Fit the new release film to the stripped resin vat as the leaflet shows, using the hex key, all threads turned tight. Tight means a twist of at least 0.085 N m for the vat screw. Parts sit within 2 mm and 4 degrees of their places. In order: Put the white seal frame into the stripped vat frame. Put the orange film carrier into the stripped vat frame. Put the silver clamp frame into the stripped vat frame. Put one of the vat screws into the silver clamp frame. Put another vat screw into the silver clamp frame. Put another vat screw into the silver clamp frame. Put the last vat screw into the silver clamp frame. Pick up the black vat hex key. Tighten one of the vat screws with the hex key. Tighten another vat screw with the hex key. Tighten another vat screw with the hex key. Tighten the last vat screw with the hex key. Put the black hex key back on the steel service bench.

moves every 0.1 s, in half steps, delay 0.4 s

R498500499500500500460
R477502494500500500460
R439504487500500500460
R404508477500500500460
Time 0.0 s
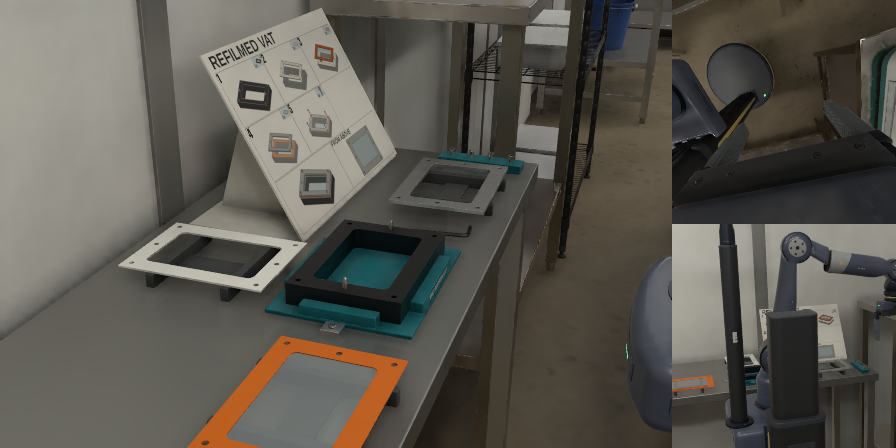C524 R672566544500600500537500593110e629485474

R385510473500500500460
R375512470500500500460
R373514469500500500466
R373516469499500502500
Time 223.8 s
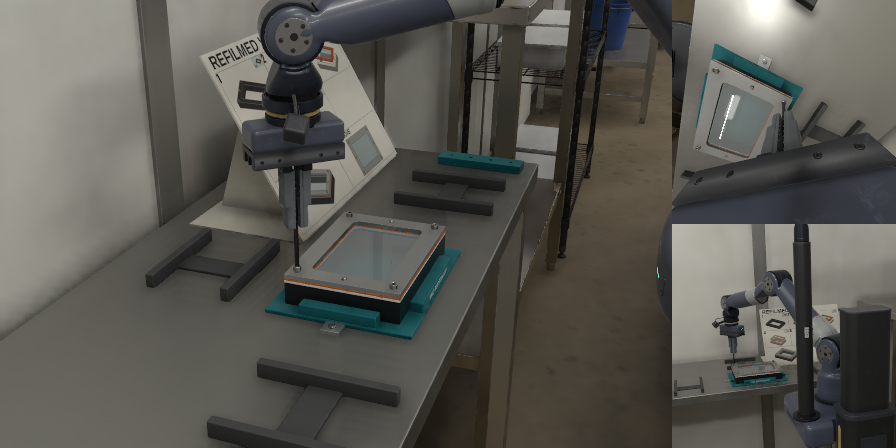C524 R491605483500600501401500483005e572519494

R504500501500608500500
R504500501500608500500
R504500501498608499500
R502500501498608499500
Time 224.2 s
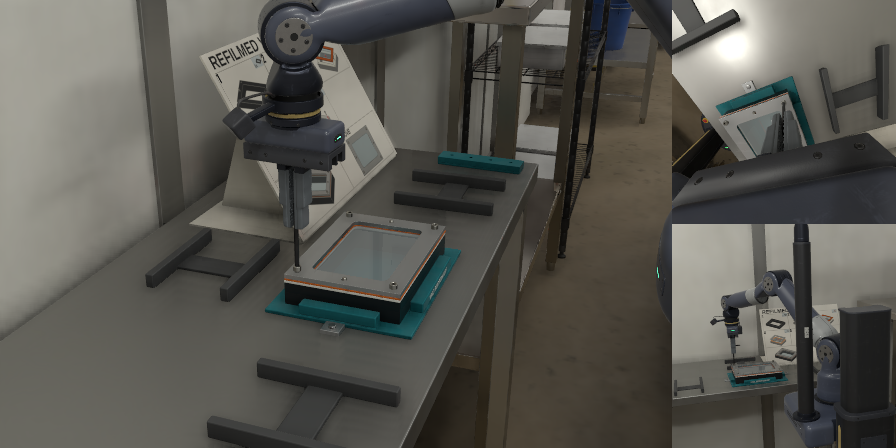C524 R492605483500600500420500560005e572519494

R502500501500610500500
R503500499500608500500
R502500501499608502500
R502500501499606502500
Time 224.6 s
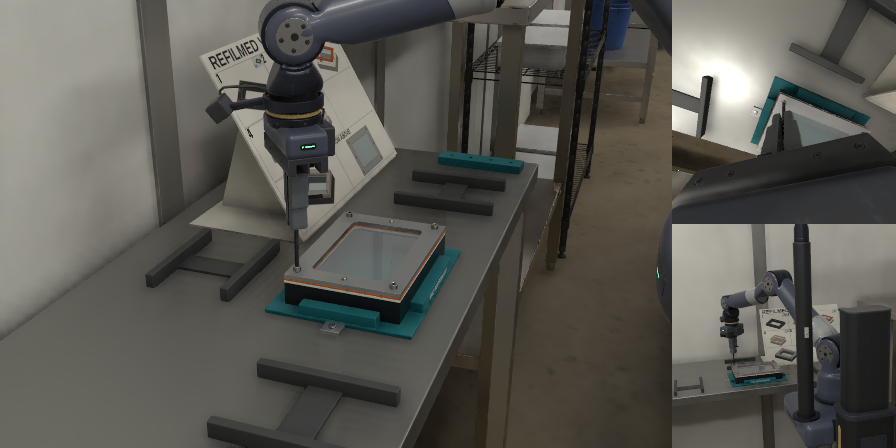C524 R492605483500600500490500599005e572519494

R502500501500610500500
R502500501500610500500
R502500501499608502500
R502500501499608502500
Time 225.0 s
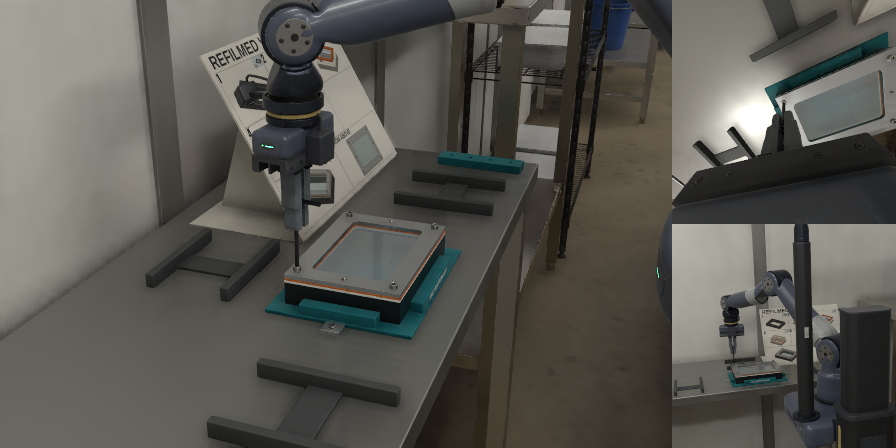C524 R492606483500600500565500576005e572519494

R502500501498606499500
R501500503498608499500
R501500503498610499500
R502500501500608500500
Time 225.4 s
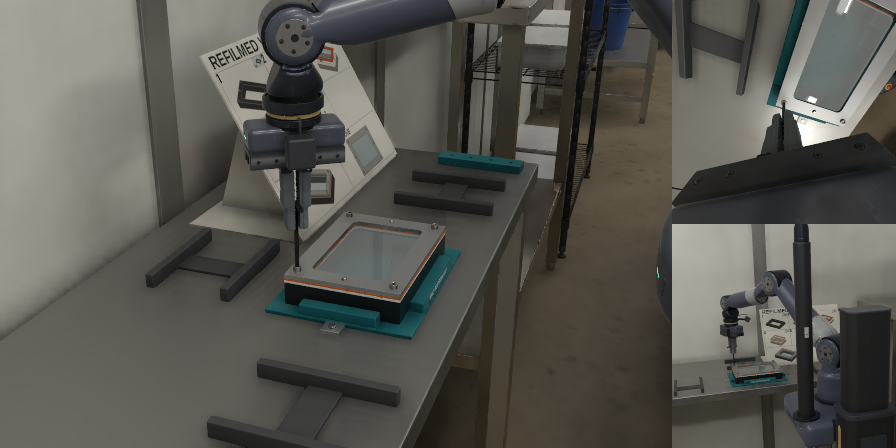C524 R492606482500600501600500504005e572519494

R502500501500606500500
R502500501500598500500
R504500501499564502500
R504500501
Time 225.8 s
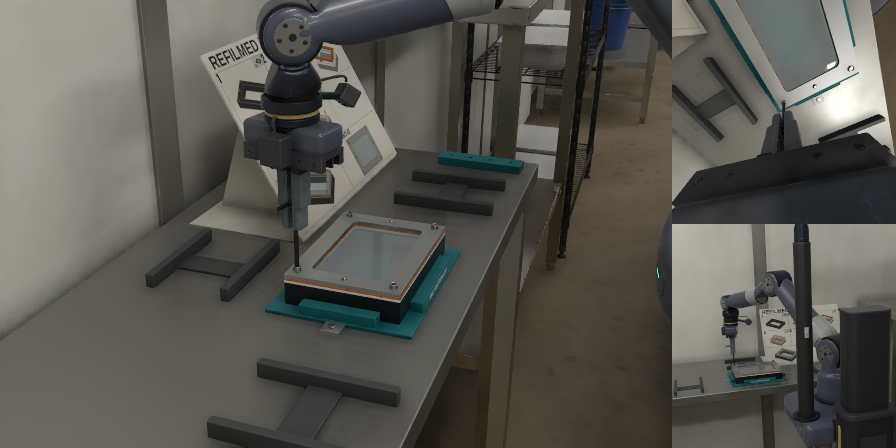C524 R491606483500600500571500429005e571519494

hold
hold
R502490501498488499500
R502480501498472499500
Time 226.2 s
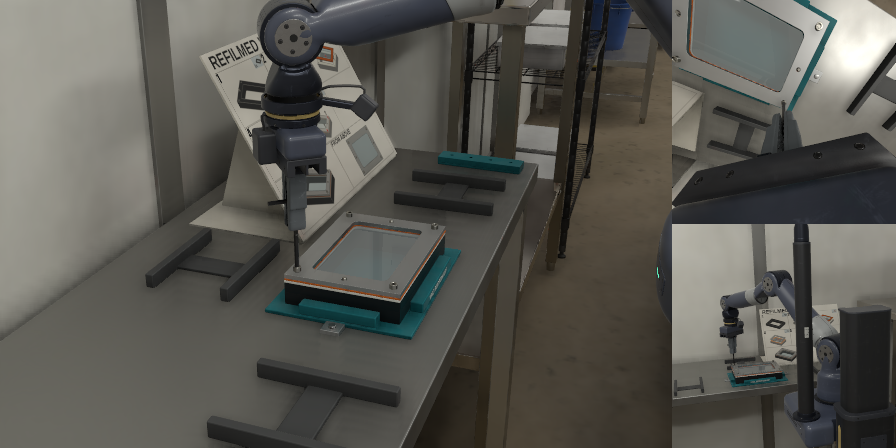C524 R491606483499600501530501405005e572519494

R504480501500440500500
R504490501500408500500
R504498501500394500500
R502500501500390500500
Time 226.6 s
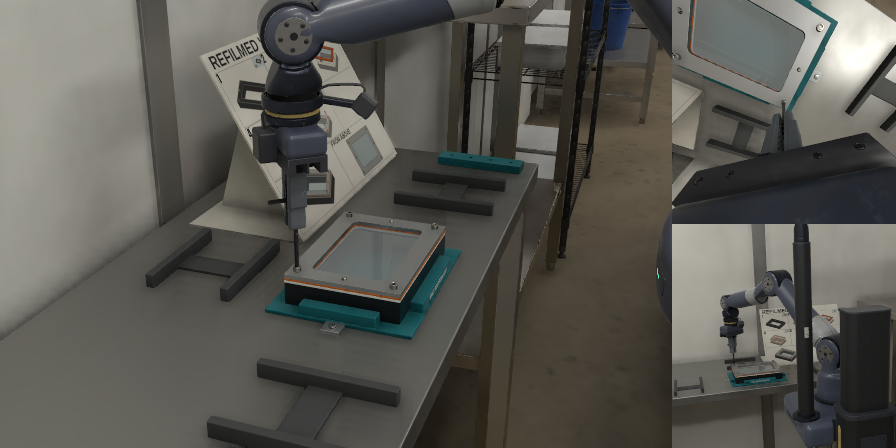C524 R491603483500600500545500411005e572519494

R504498501500390500500
R504496501500392500500
R504496501499392502500
R504498501499390502500
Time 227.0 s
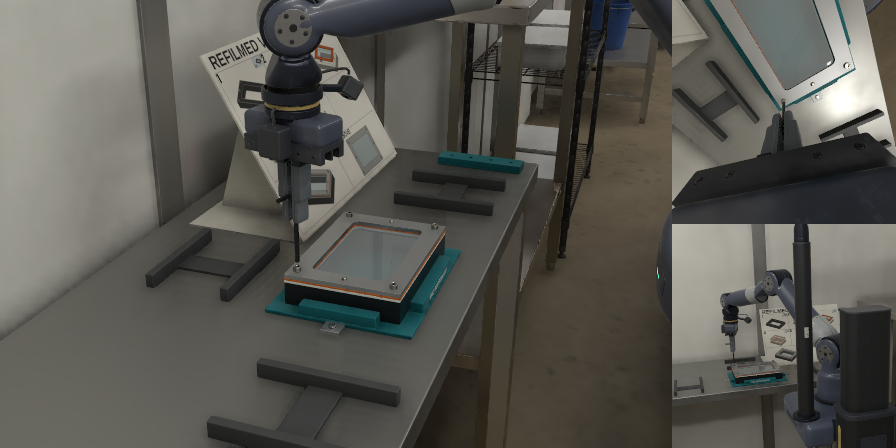C524 R491603482500600500595500470005e572518494

R503498503502392501500
R503498503502392501500
R504498501500392500500
R503498503500392500500
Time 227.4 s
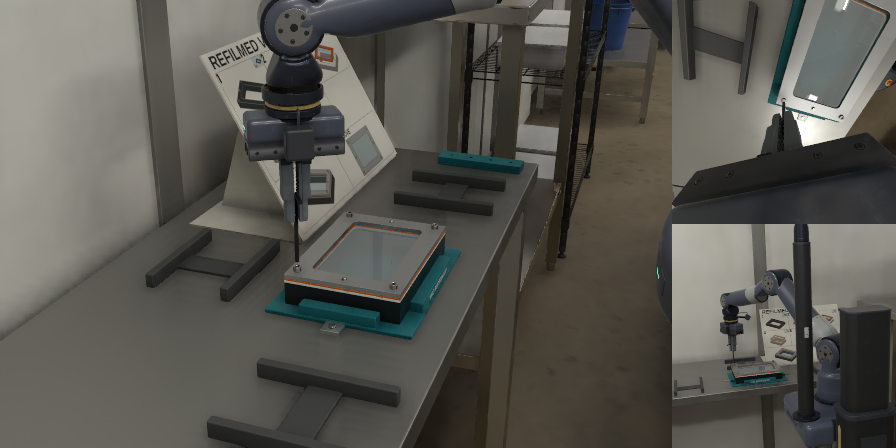C524 R492603482500600500591500541005e572518494

R503498503500392500500
R503498503500390500500
R503498503502390501500
R501498503502392501500
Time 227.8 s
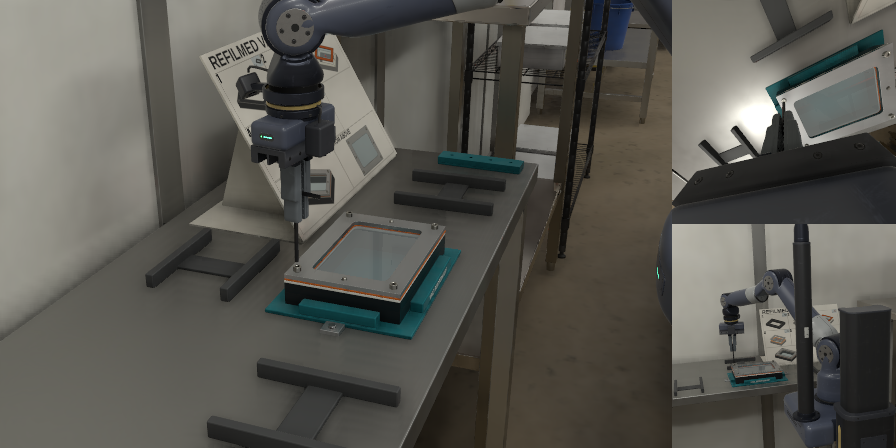C524 R492603483500600500532500595005e572518494

R502498501500390500500
R502498501500390500500
R501498503500392500500
R501498503500390500500
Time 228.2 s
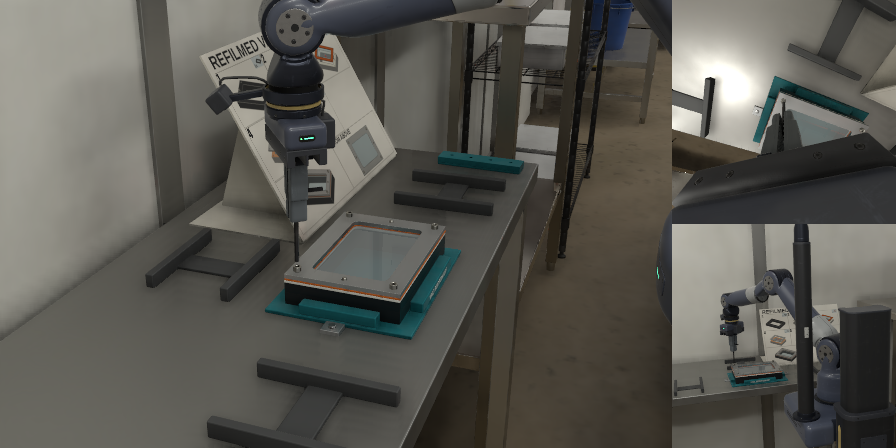C524 R492603483500600500452500588005e572518494

R501498503499392502500
R502496501499392502500
R502496501502390501500
R502498501502394501500
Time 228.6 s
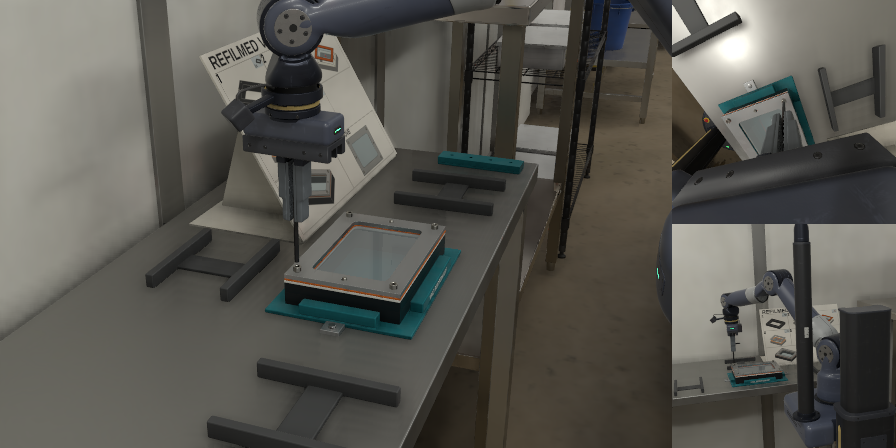C524 R491603483501600500403501524005e572519494

R502498501500418500500
R502496501500442500500
R502498501499462502500
R504498501499478502500
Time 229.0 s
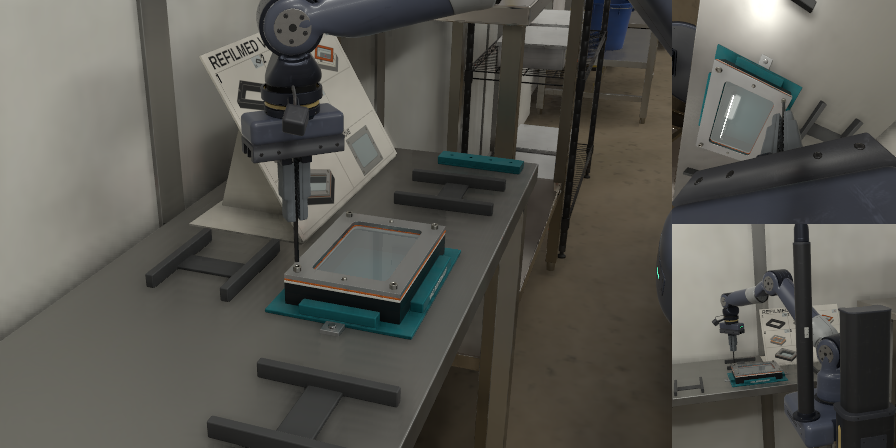C524 R491603483500600500416500446005e572519494

R504496501500490500500
hold
hold
hold
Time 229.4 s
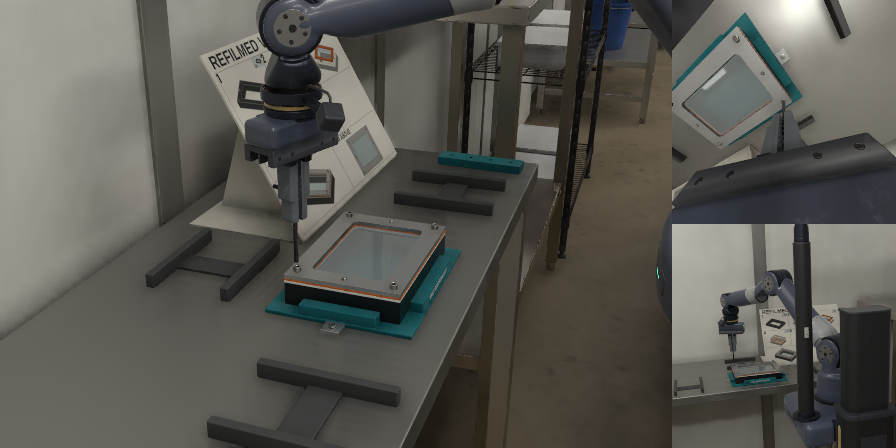C524 R491603483500600500438500422005e572518494

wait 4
R503498503500498500500
hold
hold
hold
R504502501
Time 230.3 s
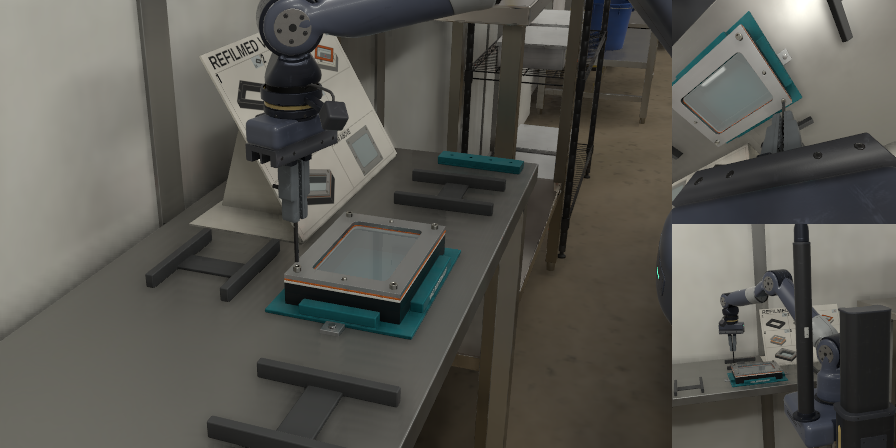C524 R491603483500600500439500421005e572518494

R504506501
R502510501
R502512501499508502500
R503508503499546502500
R505500504500586500500
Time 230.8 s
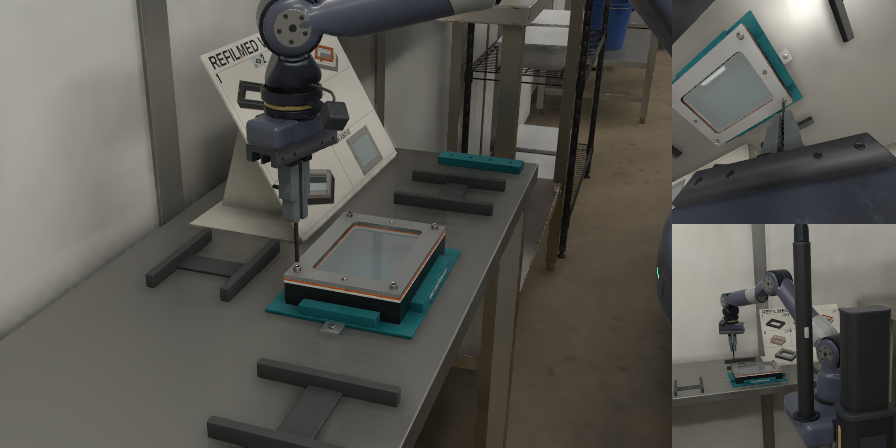C524 R491604483500600500439500421005e572519494

R503500503498604499500
R503500503498608499500
R504500501500610500500
R504500501501608498500
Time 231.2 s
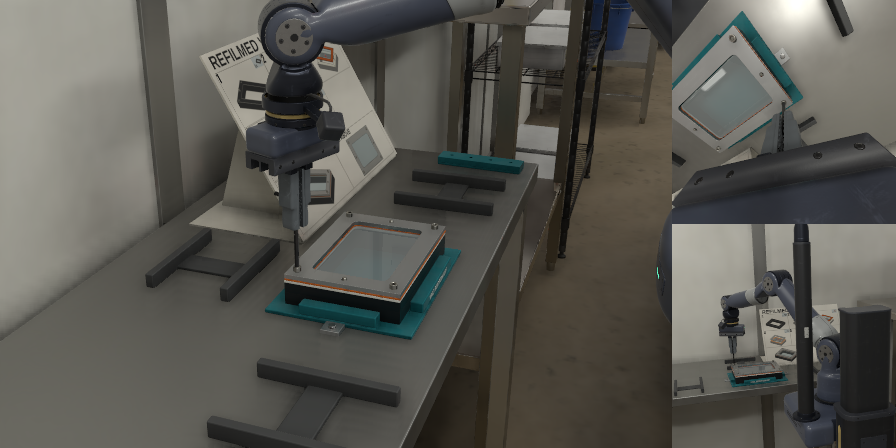C524 R491606483499600500422500437005e572519494

R504500501500608500500
R506500502498608499500
R504500501500608500500
R504500501501608498500
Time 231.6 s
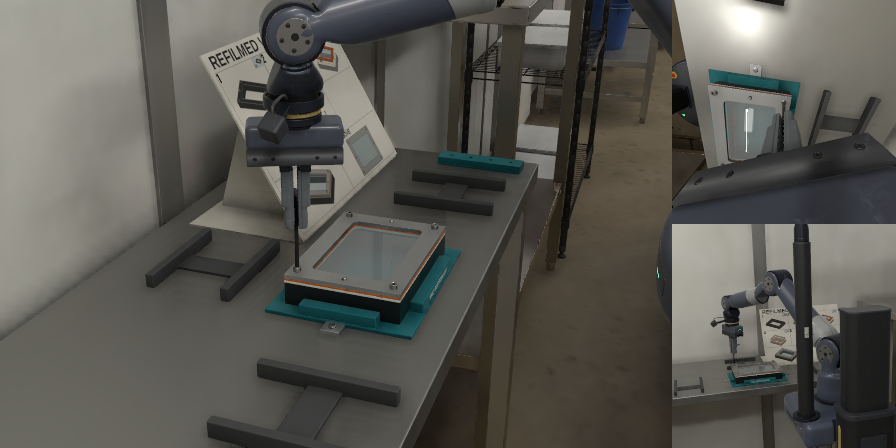C524 R492606483500600500401500514005e572519494

R504500501500610500500
R504500501498608499500
R504500501498608499500
R504500501500608500500
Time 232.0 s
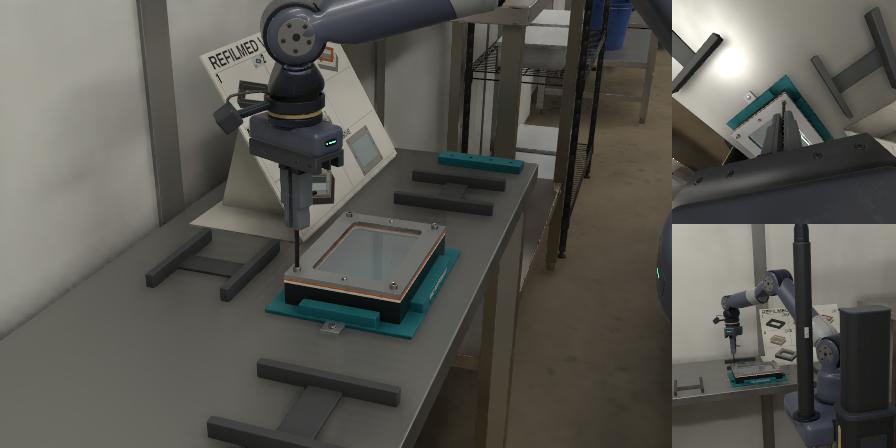C524 R492606483500600500452500587005e572519494

R504500501500608500500
R504500501501608498500
R502500501499608497500
R502500501500608500500
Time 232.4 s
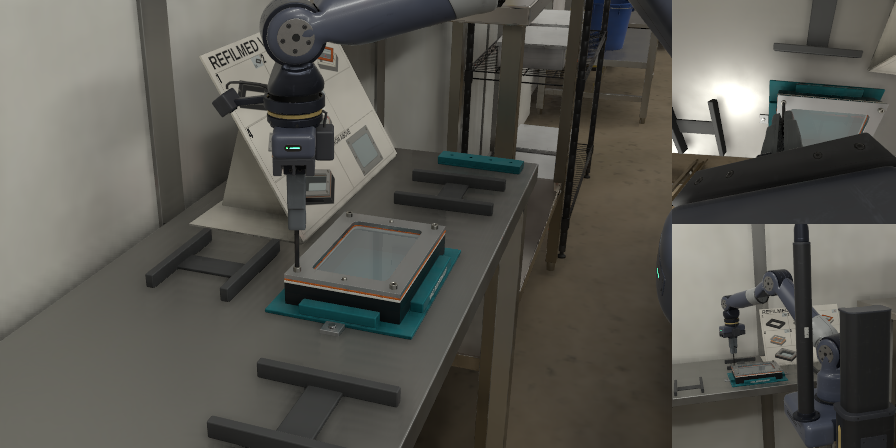C524 R492606483500600500520501598005e572518494

R504500501500608500500
R502500501500608500500
R501500503498608499500
R501500503498608499500
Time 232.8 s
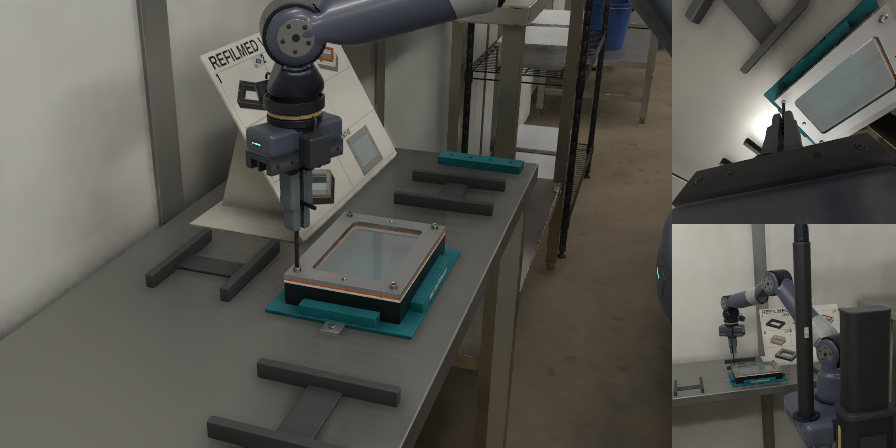C524 R492606483500600500586500552005e572519494

R501500503501608498500
R501500503501608498500
R503500503500608500500
R503500503500602500500
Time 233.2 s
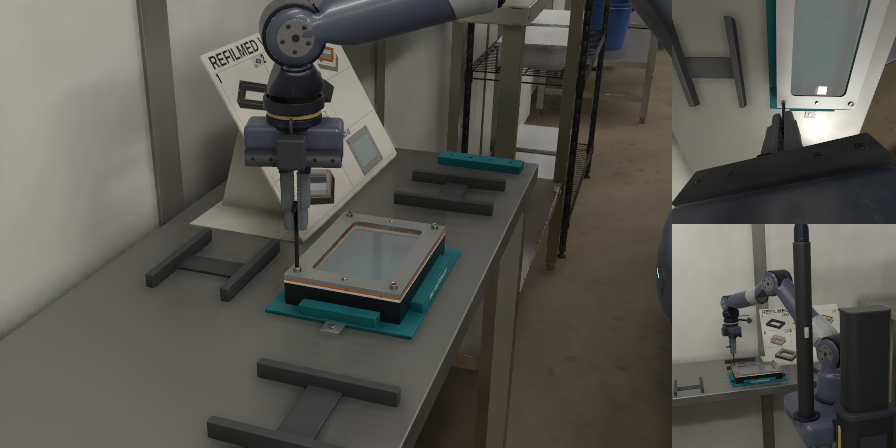C524 R492606483500600499596500473005e572519494

R504500501501562498500
R504500501501522498500
hold
hold
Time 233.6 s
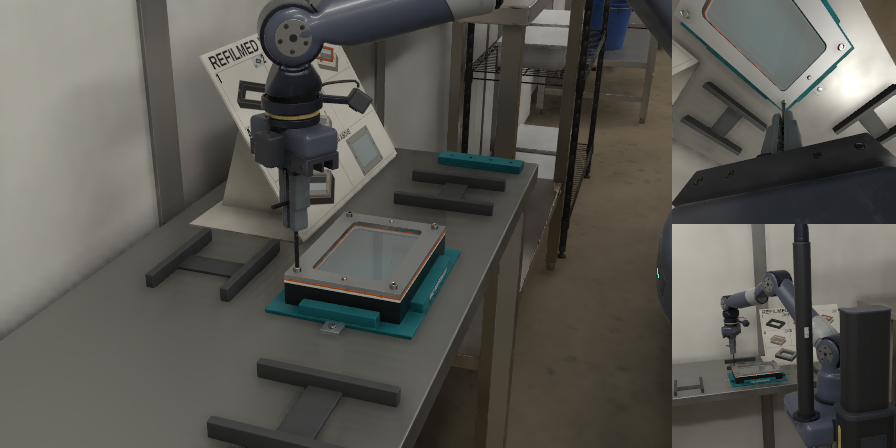C524 R491606483499600499547500412005e572519494

R504488501500488500500
R504478501500470500500
R504480501502438501500
R504492501502408501500
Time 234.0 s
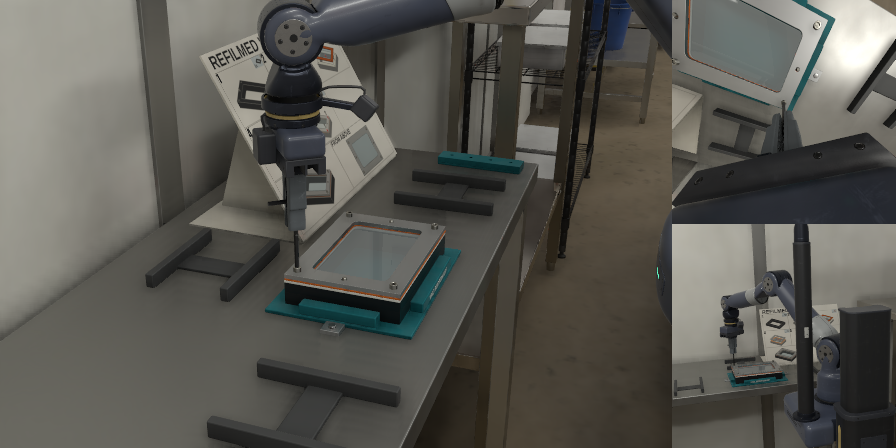C524 R491606483500600500529500404005e571519494

R503498499500394500500
R504498501500392500500
R504498501500392500500
R504498501500392500500
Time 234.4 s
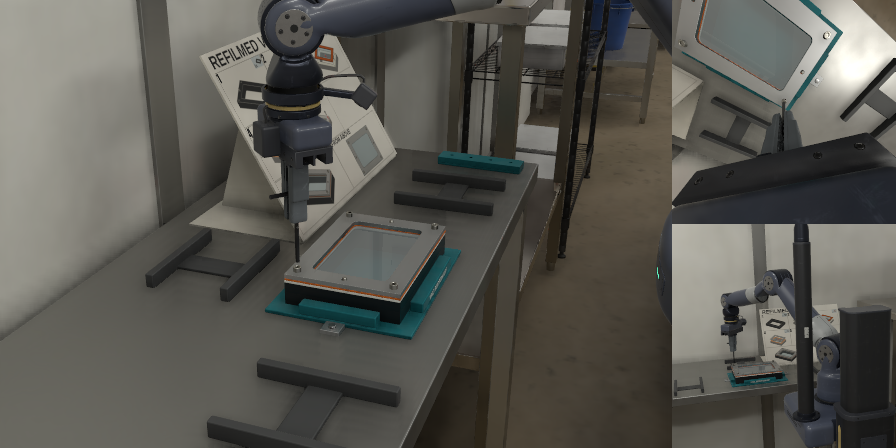C524 R492603483500600500560500420005e572518494

R504498501500392500500
R504498501500390500500
R504496501500390500500
R503498503500392500500
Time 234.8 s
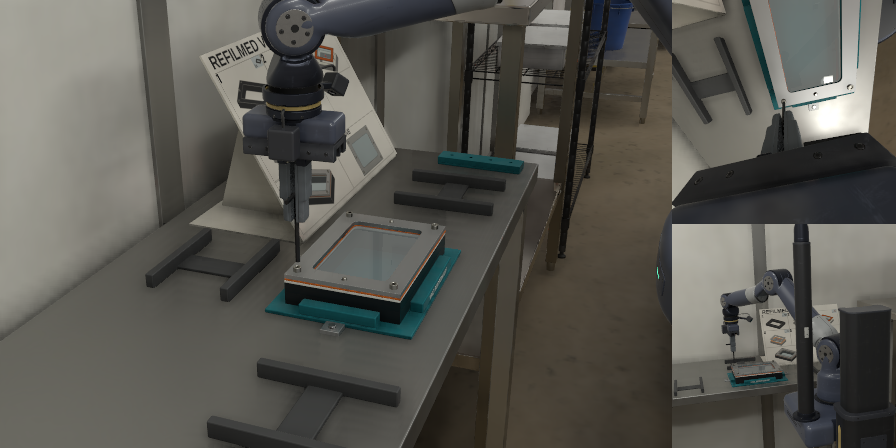C524 R492603483500600500599500489005e572518494

R503498503500392500500
R503498503500390500500
R503498503500390500500
R503498503500392500500
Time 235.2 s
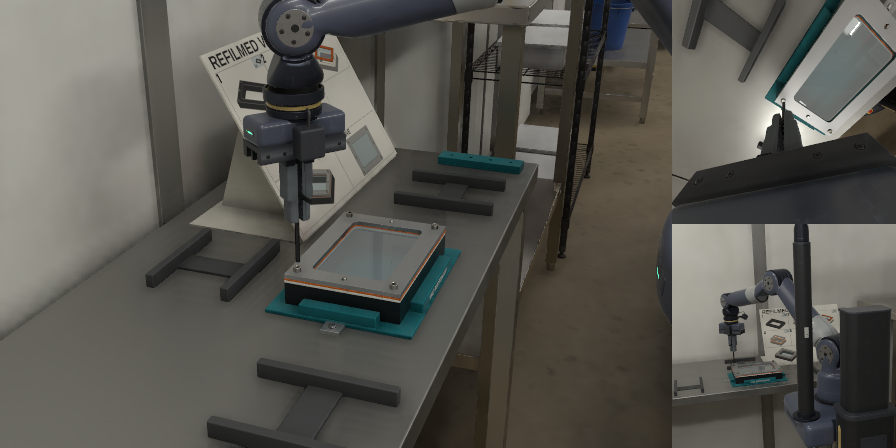C524 R492603483500600500568500573005e572518494

R501498503499392502500
R501498503499392502500
R503498503502390501500
R504498501502390501500
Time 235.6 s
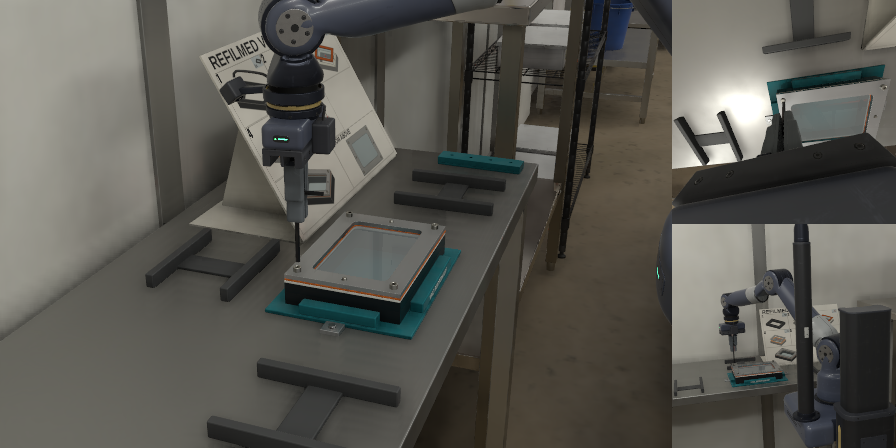C524 R492603483501600500502500600005e572518494

R502498501500390500500
R500496500500390500500
R501498503500392500500
R502498501499392502500
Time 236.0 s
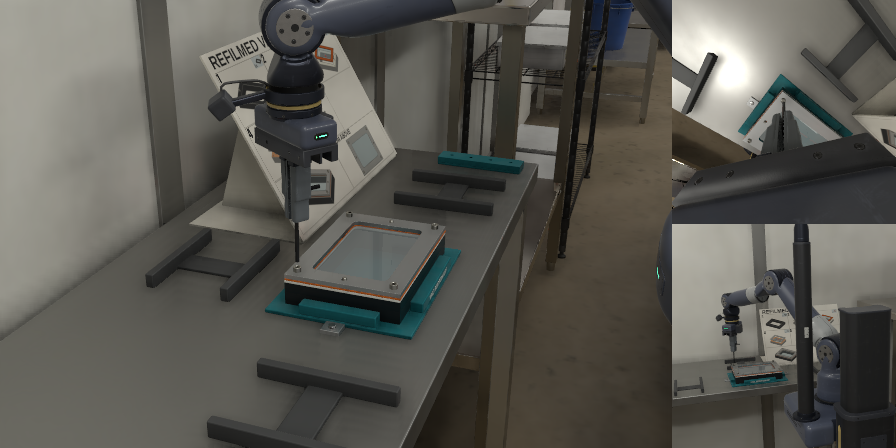C524 R492603483500600500421500562005e572518494

R502498501499390502500
R502496501502396501500
R502496501502418501500
R502498501500444500500
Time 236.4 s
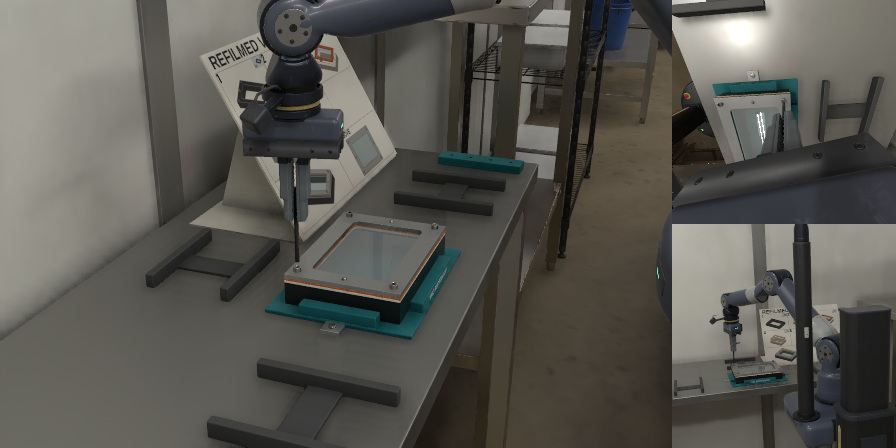C524 R492603483501600500400501494005e572518494

R501498503500464500500
R501498503499476502500
R504496501499488502500
R504496501
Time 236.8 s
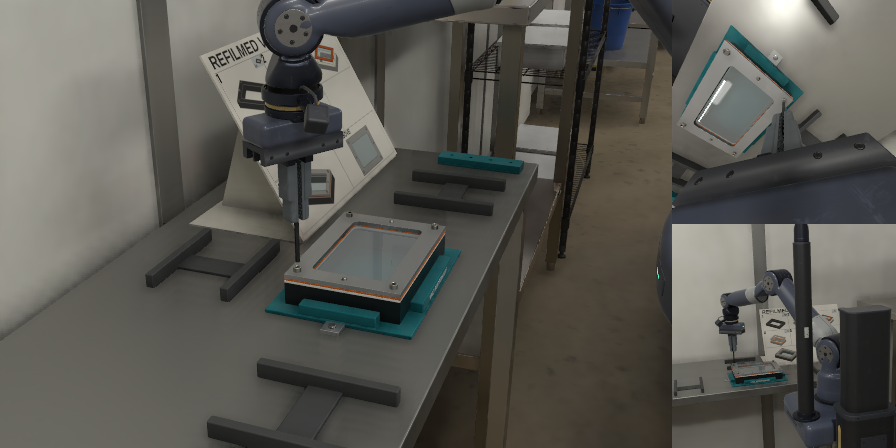C524 R491603483500600500427500432005e572518494

hold
hold
R502504501
R502508501
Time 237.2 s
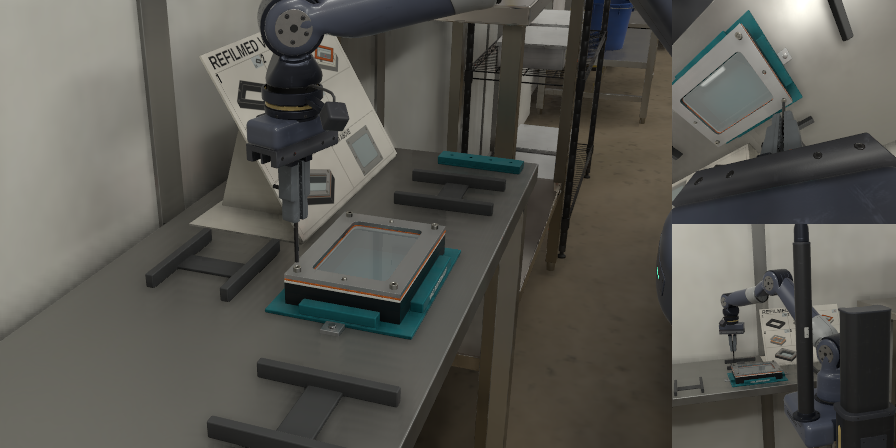C524 R491603483500600500438500421005e572518494

R502512501
R504510501500508500500
R504506501498544499500
R504502501498582499500
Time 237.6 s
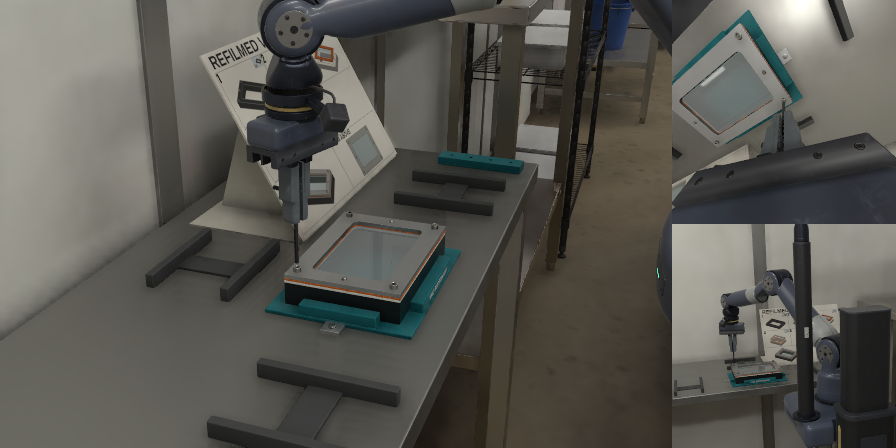C524 R491604483500600500438500421005e572519494

R504500501500600500500
R504500501500606500500
R504500501498606499500
R504500501498606499500
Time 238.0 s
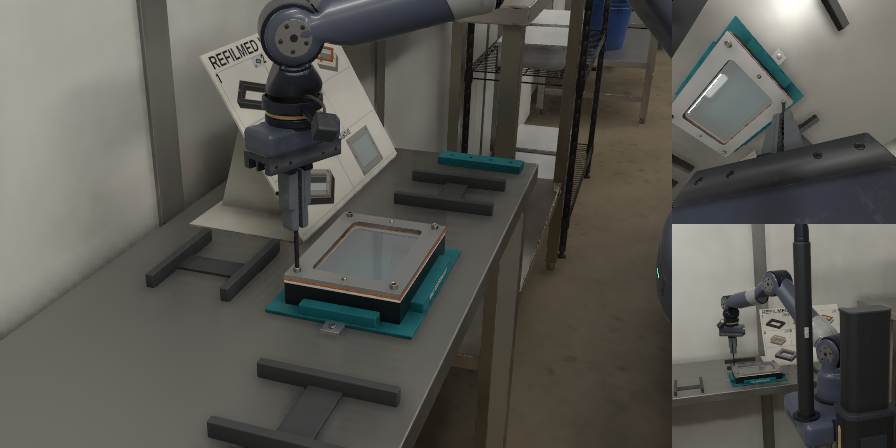C524 R491606483500600500417500445005e571519494

R504500501500606500500
R504500501500604500500
R504500501498606499500
R504500501498604499500
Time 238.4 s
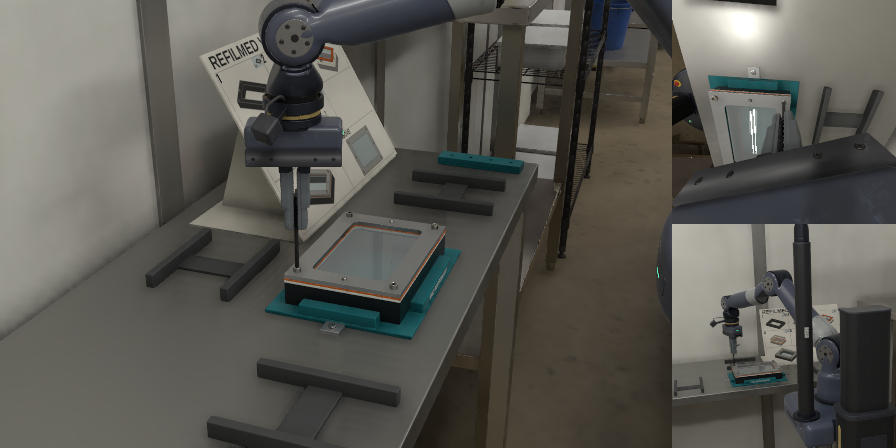C524 R492606483500600500402500522005e572519494

R504500501500604500500
R504500501500606500500
R504500501500606500500
R504500501498606499500
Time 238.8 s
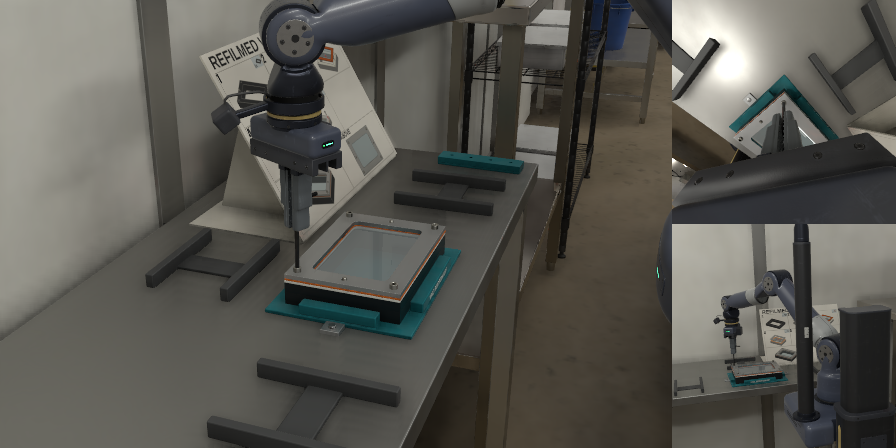C524 R492606483500600500447500585005e572519494

R504500501498606499500
R502500501500606500500
R502500501501606498500
R502500501500604500500
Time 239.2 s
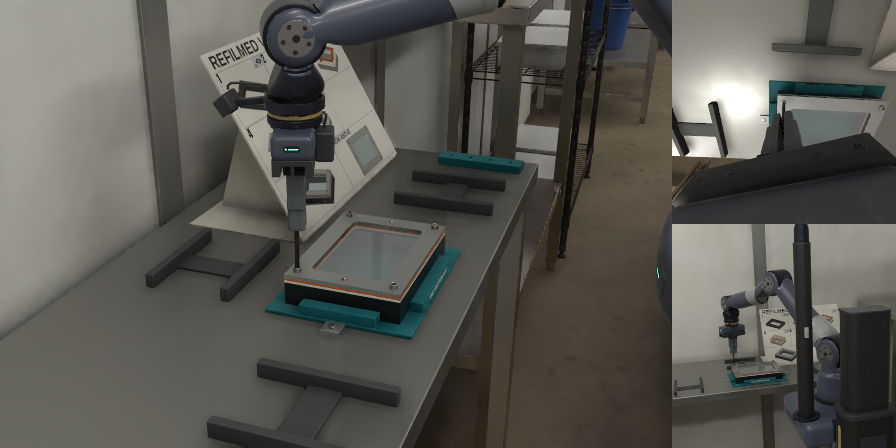C524 R492606483500600500523500597005e572519494

R504500501500606500500
R502500501500606500500
R501500503498606499500
R503500503498598499500
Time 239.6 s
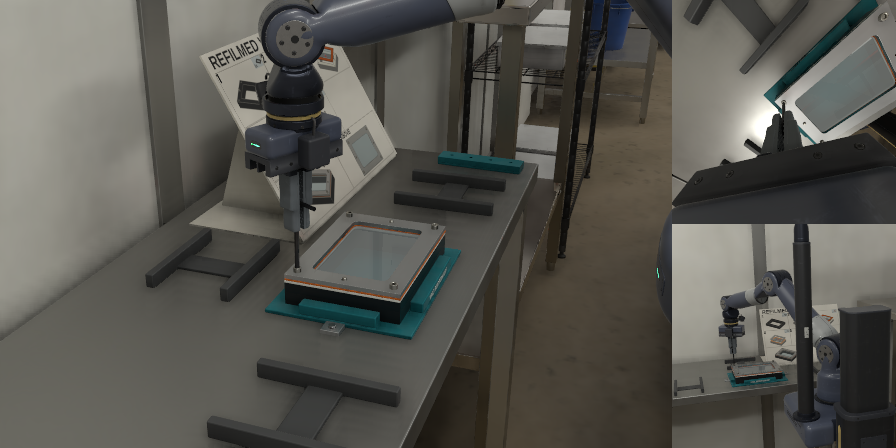C524 R492606483500600500585500552005e572519494

R504500501500562500500
R504500501
hold
hold
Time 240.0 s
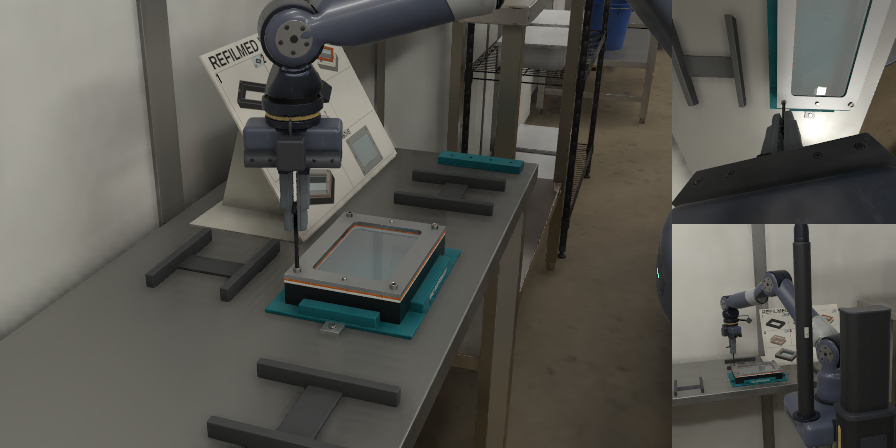C524 R491606483500600500596500472005e572519494

R504500501501476498500
R504498501501454498500
R504498501500464500500
hold
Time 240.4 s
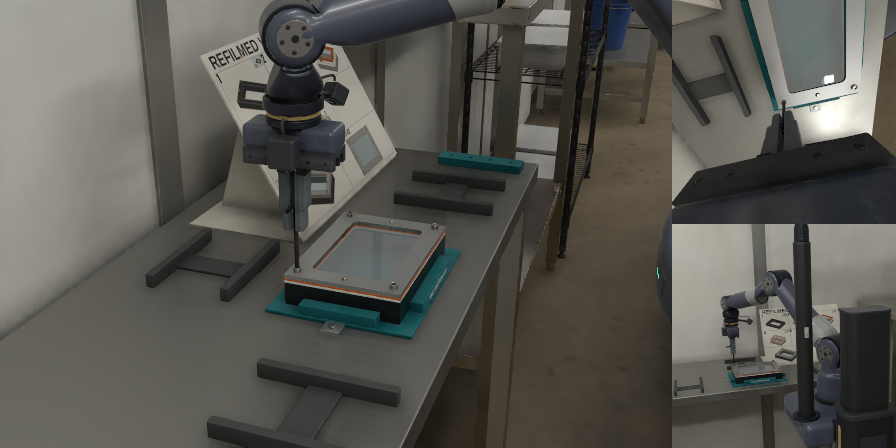C524 R491606483500600500596500470005e572519494

hold
R504498501500500500519
hold
hold
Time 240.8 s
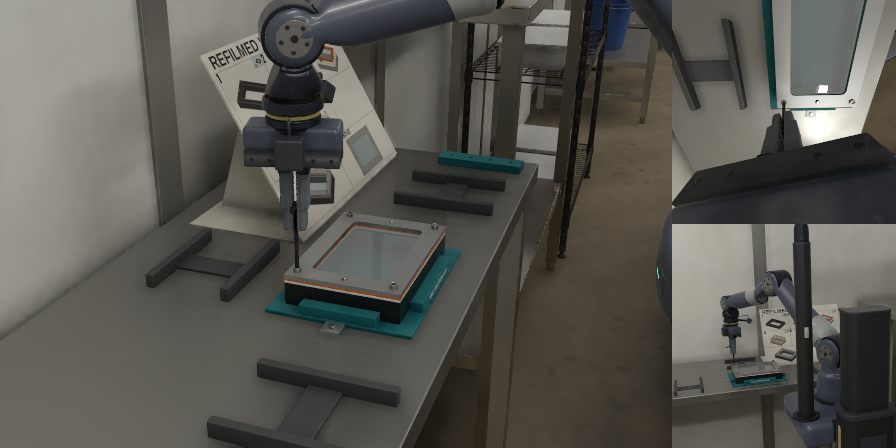C524 R492606483500600500600500490005e572519494

hold
hold
hold
R502494501
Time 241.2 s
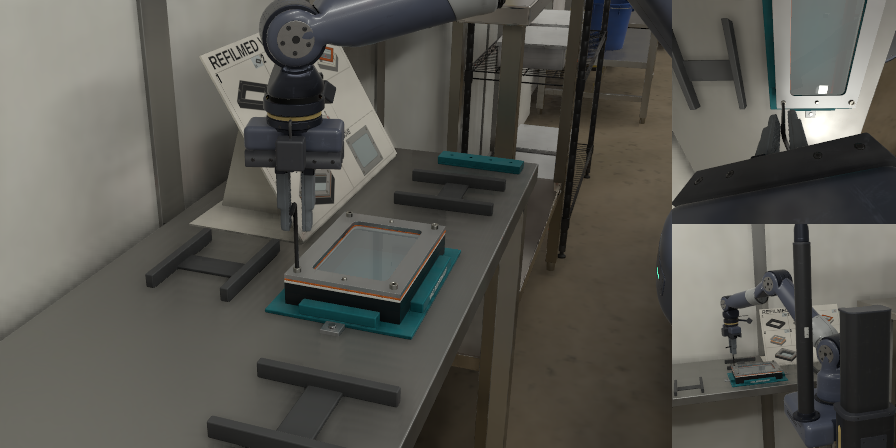C524 R492606483500600500600500490023e572519494

R502468501
R504440501502496501500
R510438501507482504500
R515452501514462509500
R516472501523438514500
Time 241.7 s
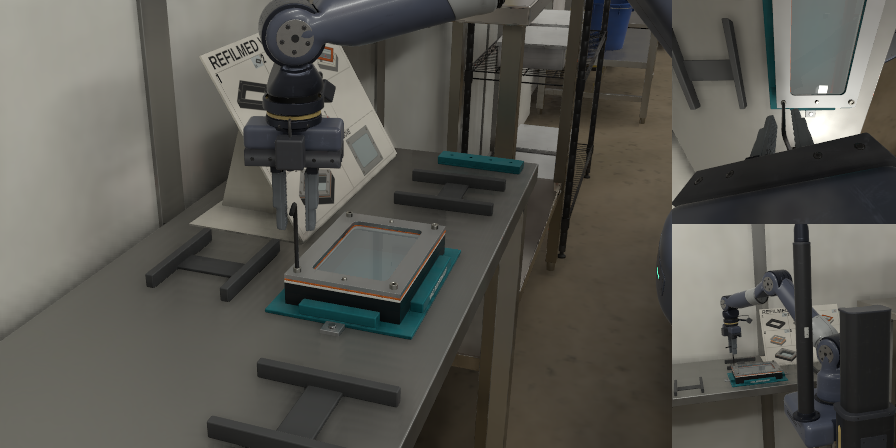C524 R491604482500600500600500490024e572518494

R516488503530422516500
R514496502536414520500
R513496500535412522500
R511494497534412519500
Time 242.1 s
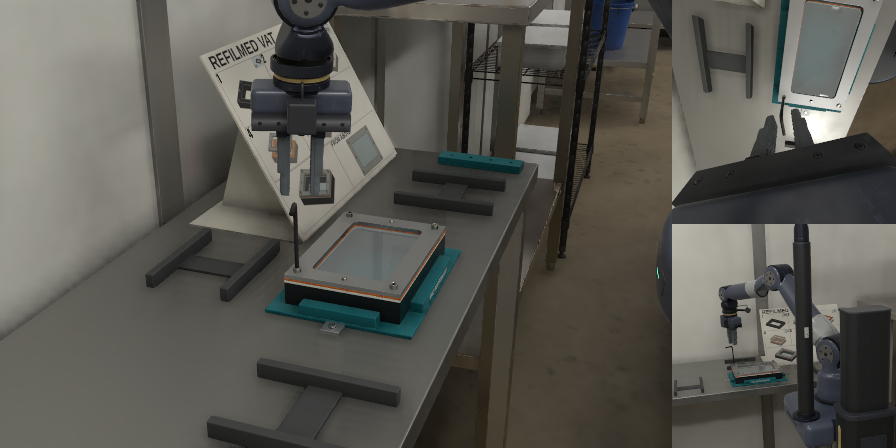C524 R494593482492599509598506519024e579511492

R511494497534412519500
R513496494534414519500
R515502492532420519500
R511522493521446513500
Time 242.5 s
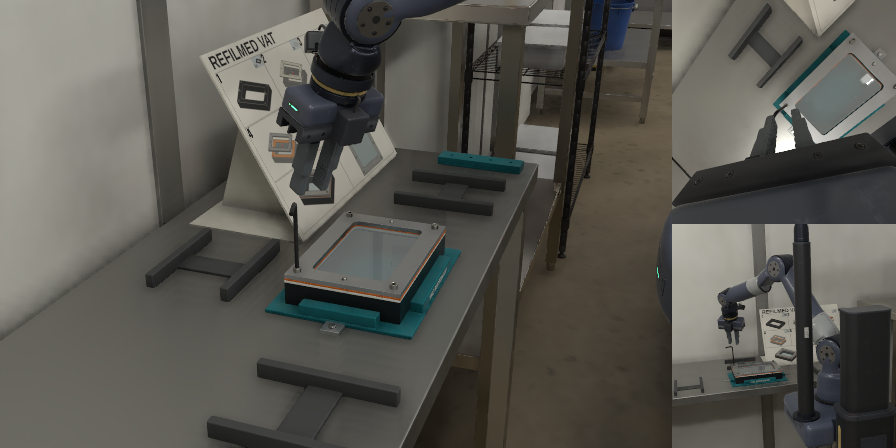C524 R496593482467592521564505577024e590502490

R505540497510474508500
R497544501
R495536503
R497524503
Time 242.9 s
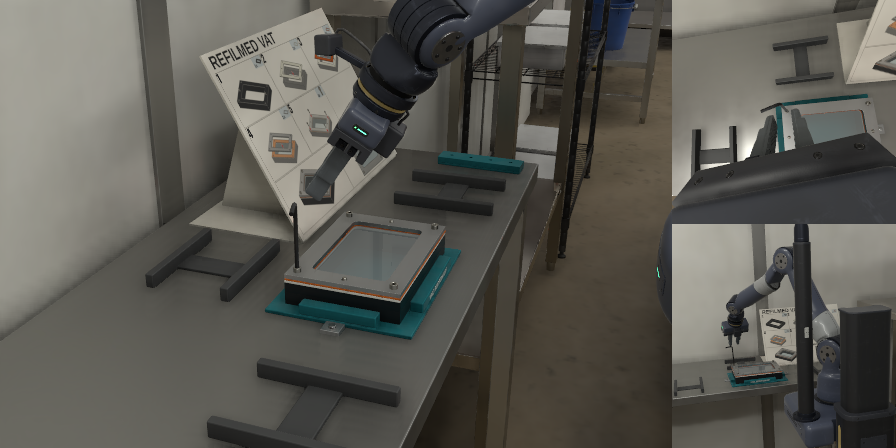C524 R498594480445582515513491599024e597497491

R499512504
R501504503
hold
hold
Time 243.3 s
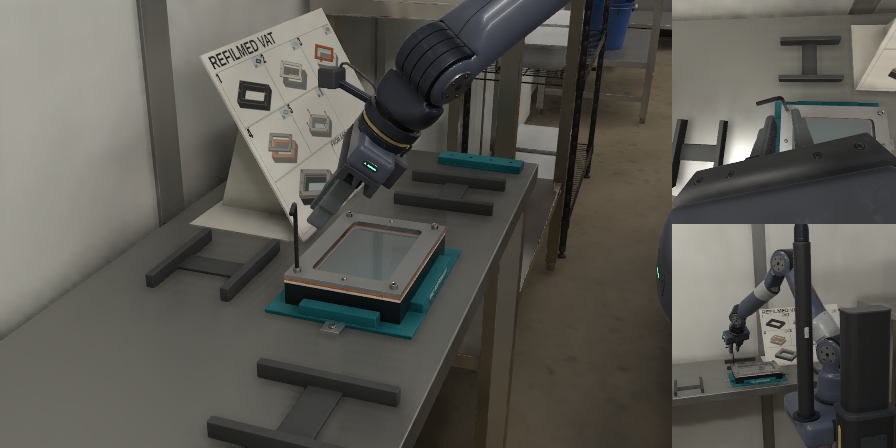C524 R497603480444581514510489599024e593499490

hold
R492512506494500500500
R482526511487500500500
R480528510489500501500
R485520506
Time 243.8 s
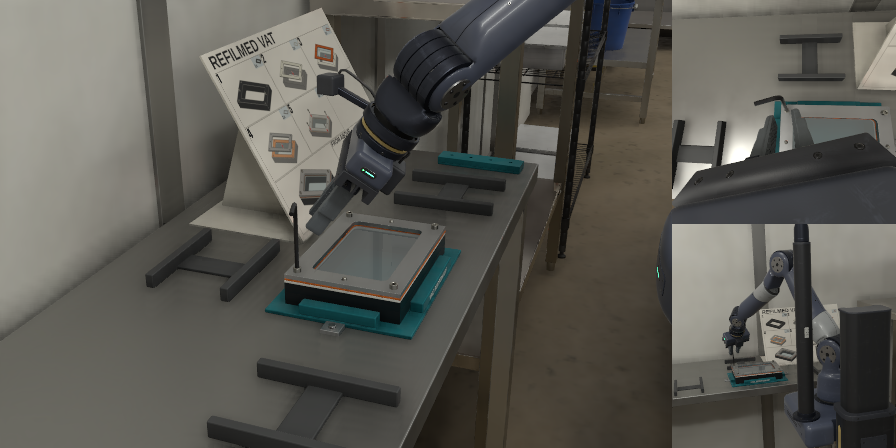C524 R497603480444581514510490599024e593500490

R492512504
hold
hold
hold
